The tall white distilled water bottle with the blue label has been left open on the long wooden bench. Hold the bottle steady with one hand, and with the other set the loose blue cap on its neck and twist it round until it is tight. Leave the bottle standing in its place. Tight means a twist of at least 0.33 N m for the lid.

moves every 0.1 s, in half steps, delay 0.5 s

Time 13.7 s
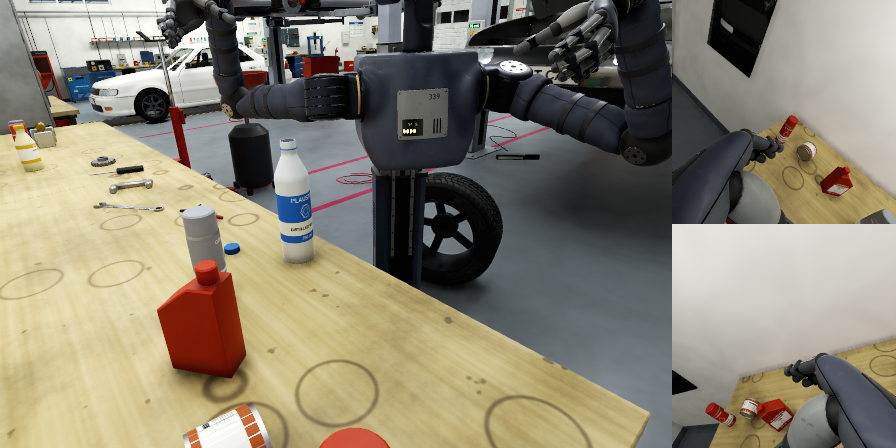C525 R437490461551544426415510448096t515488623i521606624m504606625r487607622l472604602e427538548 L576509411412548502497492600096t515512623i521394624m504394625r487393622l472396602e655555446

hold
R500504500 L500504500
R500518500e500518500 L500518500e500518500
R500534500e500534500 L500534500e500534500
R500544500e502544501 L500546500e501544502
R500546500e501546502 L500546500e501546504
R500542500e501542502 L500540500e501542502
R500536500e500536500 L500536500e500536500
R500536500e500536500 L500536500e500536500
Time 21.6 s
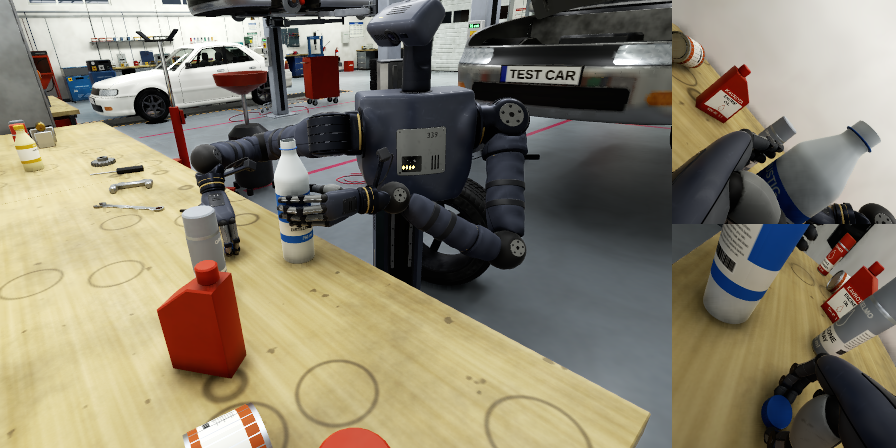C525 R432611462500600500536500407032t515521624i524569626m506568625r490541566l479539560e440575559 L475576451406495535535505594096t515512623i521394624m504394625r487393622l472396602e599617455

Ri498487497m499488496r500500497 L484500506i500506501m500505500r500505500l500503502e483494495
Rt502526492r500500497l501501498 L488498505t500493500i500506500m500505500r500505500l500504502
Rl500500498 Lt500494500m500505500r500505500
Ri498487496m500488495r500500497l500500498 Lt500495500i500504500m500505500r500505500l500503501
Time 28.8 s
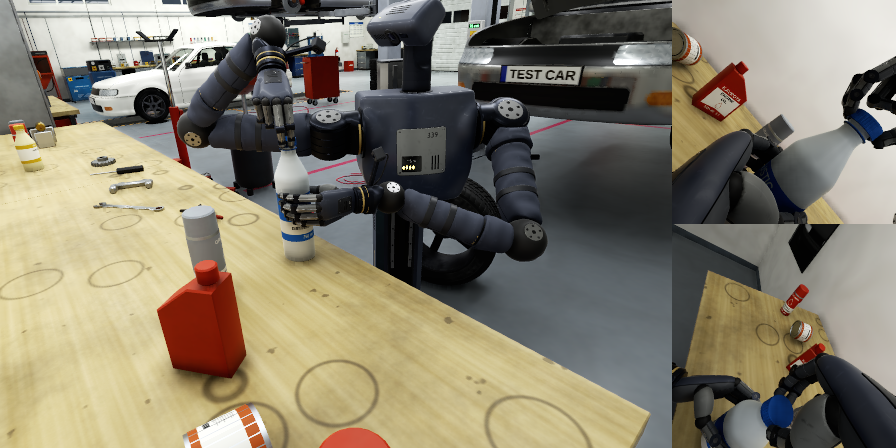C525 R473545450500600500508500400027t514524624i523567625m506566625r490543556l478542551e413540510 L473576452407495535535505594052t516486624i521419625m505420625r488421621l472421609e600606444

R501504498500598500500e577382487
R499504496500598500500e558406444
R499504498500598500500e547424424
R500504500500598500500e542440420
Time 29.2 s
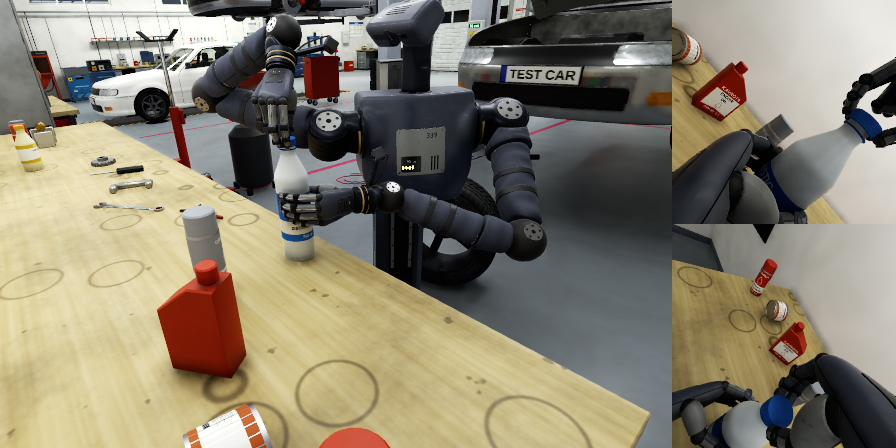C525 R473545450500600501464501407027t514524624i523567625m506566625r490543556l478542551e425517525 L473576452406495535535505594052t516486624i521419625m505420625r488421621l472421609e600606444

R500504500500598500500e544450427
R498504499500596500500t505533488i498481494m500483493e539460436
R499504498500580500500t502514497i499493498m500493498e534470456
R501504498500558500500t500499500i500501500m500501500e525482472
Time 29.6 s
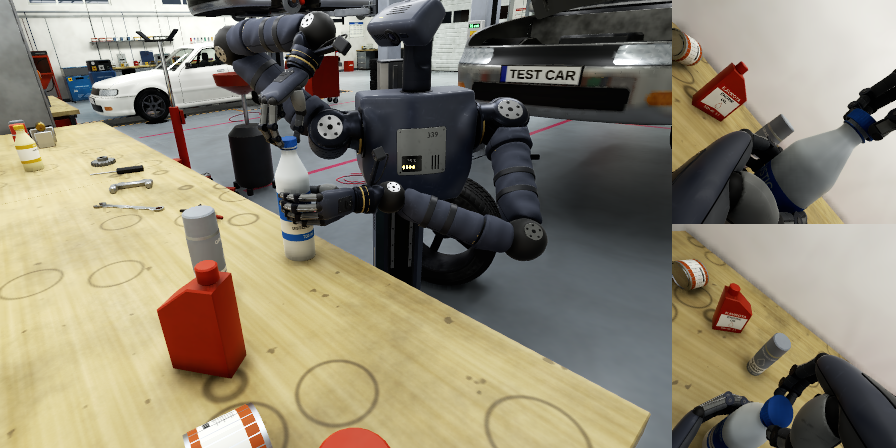C525 R473545450500600500411500455027t514524624i523567625m506566625r490543556l478542551e440495517 L473576452406495535535505594052t516486624i521419625m505420625r488421621l472421609e600606444

R500502500500534500500t500498500i499502500m499502500
Rt500498500i499503500m500503500
Rt500497499i500504500m500504500
R500502500501498498500t501491500i500511500m500511500r500499502l500499503
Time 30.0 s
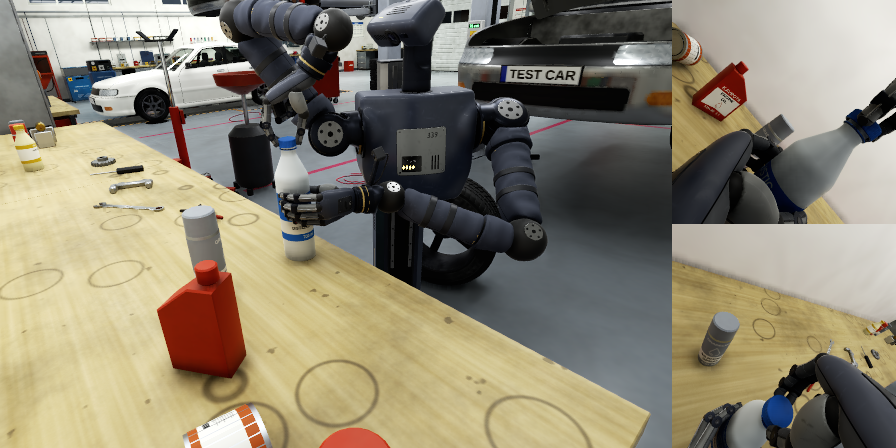C525 R473545451500600500403500524027t514524624i524567625m506566625r490543556l478542551e449486504 L473576452406495535535505594052t516486624i521419625m505420625r488421621l472421609e600606444

R502500501501482498500t501493500i500508500m500510500r500498506
R502500499500460500500t501496500i500505500m500506500r500498504l501498506
R500500500498434499500t500501500r500497504e449536510
R499500502498412499500r500498504l500500503
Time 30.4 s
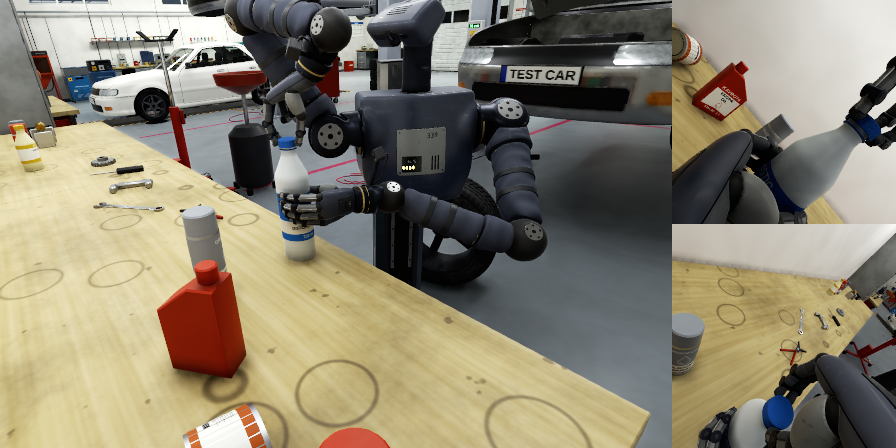C525 R473546451499600500410499543034t514521624i523570626m506569625r490543556l478542551e451485502 L473576452406495535535505594051t516486624i521419625m505420625r488421621l472421609e600606444

R498500501500404500500l500500502e432562533
R500500500500404500500l500500502e445564553 Lt499460488l501503500
R502500501500402500500r500500502e450572565
R502500501499402502500r500501501e439592547
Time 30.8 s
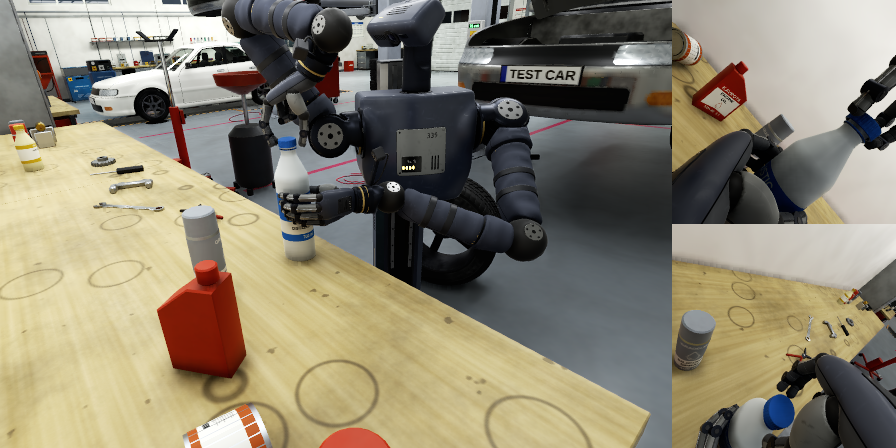C525 R474546450500600500403500523049t515514624i523578626m506579625r490541561l478540556e444489504 L473576452406495535535505594051t516486624i521419625m505420625r488421621l472421609e600606444

R500500500499402502500r500501501e424620505
R498500499500402500500r500501501
R498500499500402500500
R501500498500402500500
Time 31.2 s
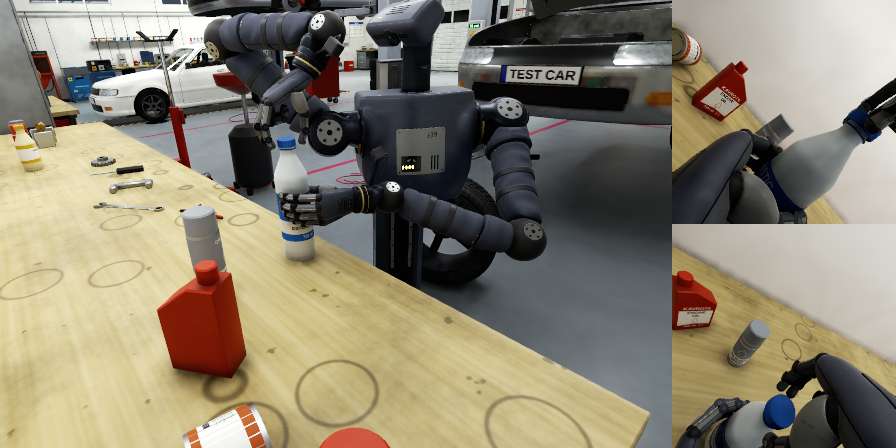C525 R474546450501600500412501453048t515515624i523578626m506578625r490539564l478539559e431504514 L473576452406495535535505594051t516486624i521419625m505420625r488421621l473421609e600606444

R502502499501400502500
R502502499501402502500e507616375
R501502498499420502500e513572433
R499500502500444500500e504536487
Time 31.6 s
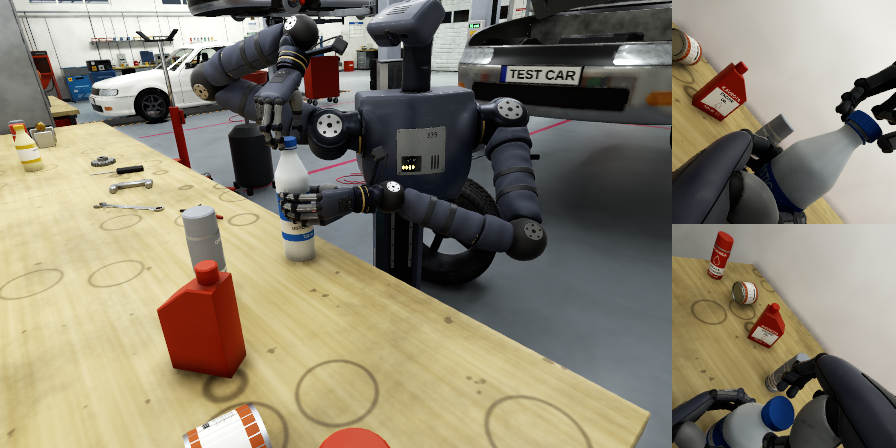C525 R474546451501600500468500405048t515515624i523578626m506578625r490540566l478539559e414535506 L473576452406495535535505594051t515486624i521419625m505420625r488421621l473421609e600606444

R499500504500470500500
hold
hold
hold
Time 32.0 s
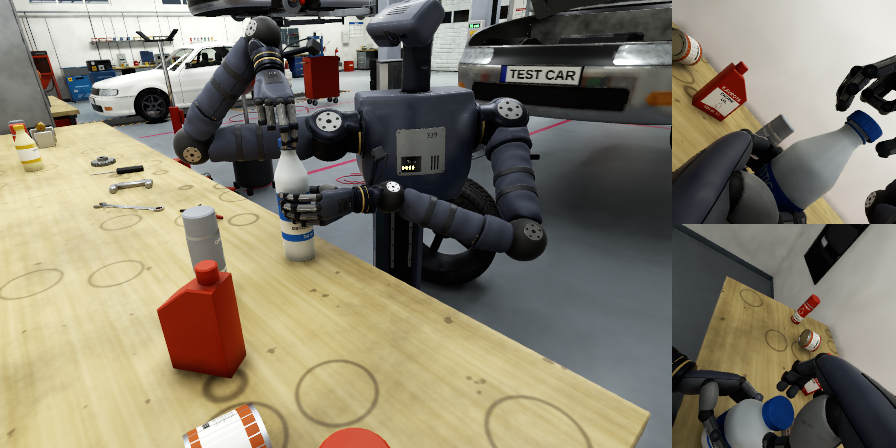C525 R474546450500600500540500408048t515515624i523578626m506578625r490540566l478539559e413560482 L473576452406495535535505594051t515486624i521420625m505420625r488421621l473421609e600606444

hold
R500500500500486500500t500505500i500495500m500495500
R499500498500472500500
R499500498500480500500i500495500m500495500e501502502
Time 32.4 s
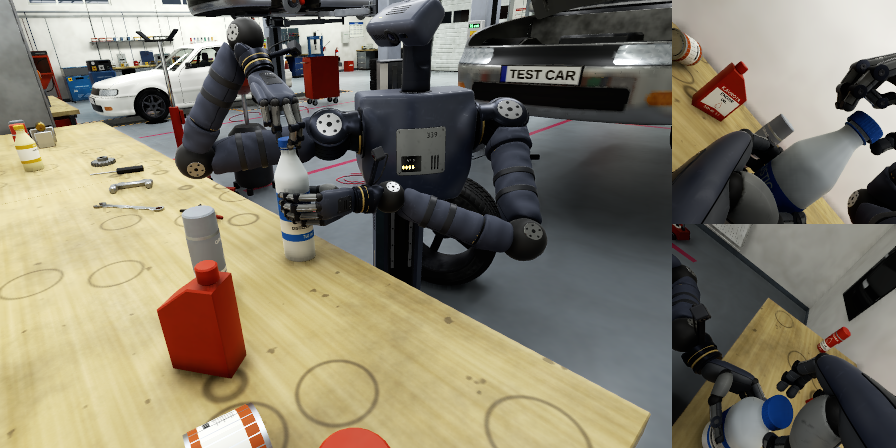C525 R473546451500600499557499418048t515515624i523578626m506578625r490540566l478539559e414562481 L473576452406495535535505594051t515486624i521420625m505420625r488421621l473421609e600606444

Rt500504500i500494500m500495500
Ri500494500m500495500
Rt500503500i500494500m500495500
Rt500499500i500499500m500495500
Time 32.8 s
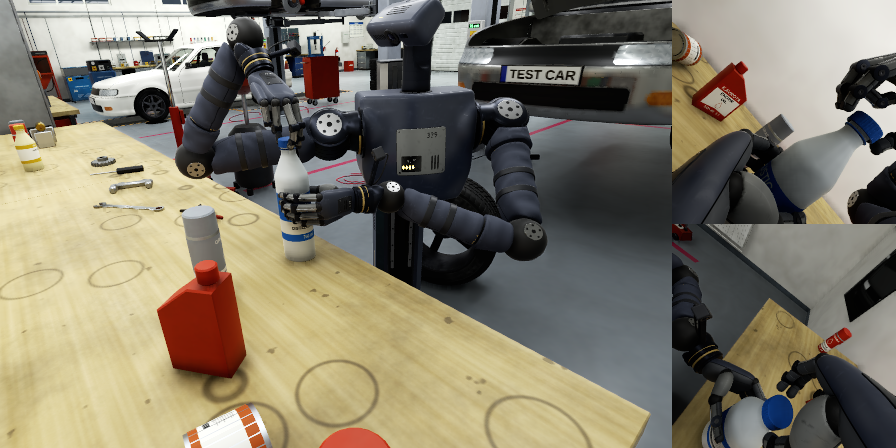C525 R473546451500600500562499422043t515518624i523576626m506576625r490540566l478539559e414563480 L473576452406495535535505594051t515486624i521420625m505420625r488421621l473421609e600606444

R500500500502502501500m500495500 Lt501460488l499504501
R500500500502518501500m500495500
R500500500500540500500t500502500i500497500m501500500
R499500502500566500500t502517497i499491498m500494497r500500499l501500499
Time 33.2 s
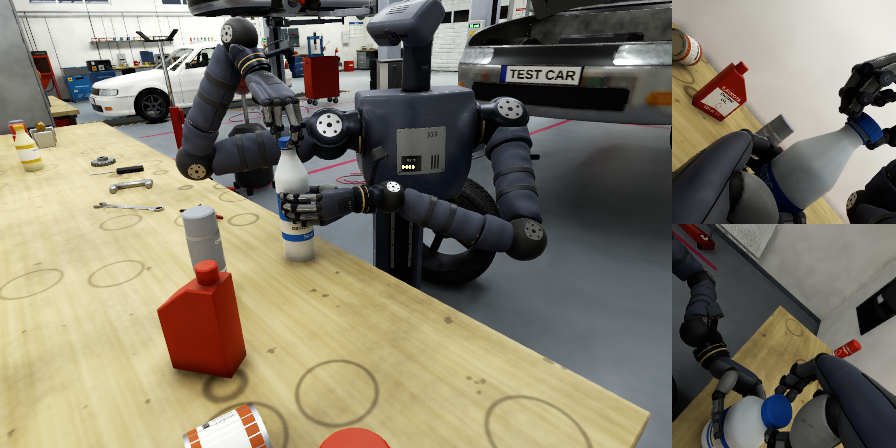C525 R473546450500600499567500426034t515521624i523570626m506570625r490540566l478539559e414563481 L473576452406495535535505594051t515486624i521420625m505420625r488421621l473421609e600606444

R499500504500584500500t503526493i499487496m500490495r500500497l501500497 Ll500503500
R499500502500592500500t503522495i499489497
R501500502500592500500t503525493i499487496m499489495r500500497
R501500502500592500500t503528491i498485495m499487494r500500497l500500498
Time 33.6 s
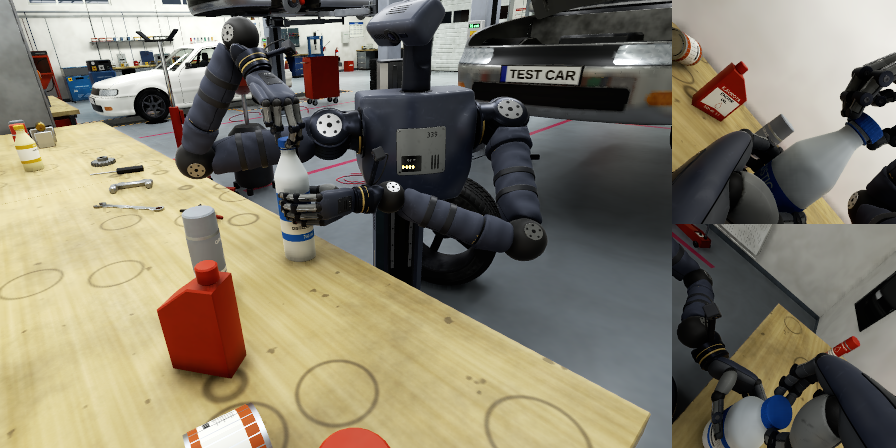C525 R473546450500600500559500419033t515519624i523569626m506565626r490540566l478539559e413561483 L473576452406495535535505594051t515486624i521420625m505420625r488421621l472421609e600606444

R501498502498594499500t503529490i498484495l501500498
R502498501498594499500t504533488i497482494m500485493r500500497l501501498
R504500501500592500500t505536486i497480493m500483492r500500497l500501498
R504498501500594500500t506539484i496479492m499481491l500500498
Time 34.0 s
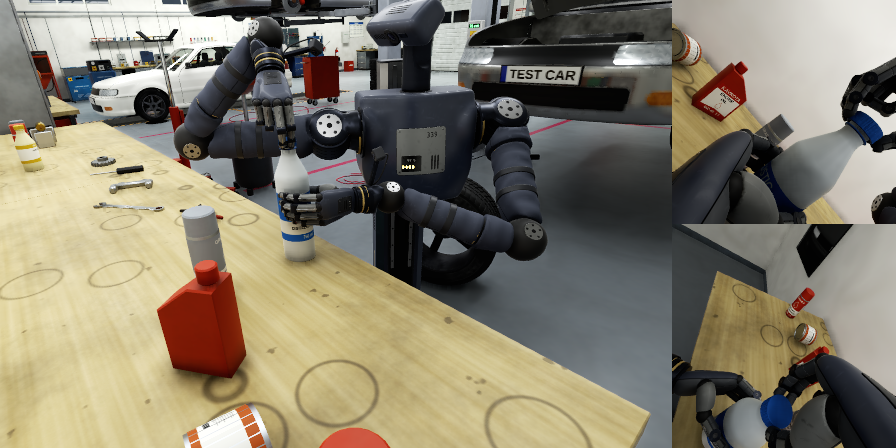C525 R473546451500600501500501400029t515523624i524567625m506565625r490540563l479539557e412543496 L473576452406495535535505594051t515486624i521420625m505420625r488421621l472421609e600606444

R502498501498592499500r500501497l500500498e590388507
R501498498498582499500l500501498e573420484
R501498498500572500500
R500498500500560500500e550454479 Lt502460488m500511498r500506500l501504500
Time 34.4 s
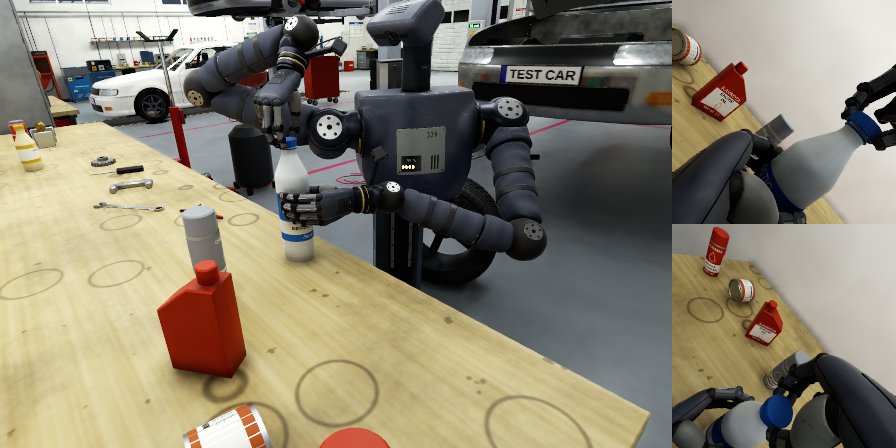C525 R473546451500600500435500424027t514523624i524567625m506565624r490540560l479540554e424512512 L473576452406495535535505594051t515486624i521420625m505420625r488421621l472421609e600606444

R502498501500550500500t511538484m501482492r499501499l500501499e521478469
R500498500500540500500
R500498500500530500500t516538485r499502499
R501498502500516500500
